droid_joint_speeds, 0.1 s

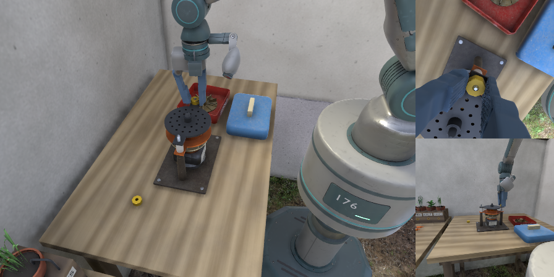R joints 72 24 108 0 50 -100, 187 -473 168, -2 4 -100, -48 88 5, 24. Torso joints 163. Base. Camera 711 -124 620, -61 -38 -69, -52 85 0

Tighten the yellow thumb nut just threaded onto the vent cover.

[-0.04, 0.04, -0.06, 0.05, 0.06, 2.15, 1.00, 0.000, 0.000, 0.000, 0.00]
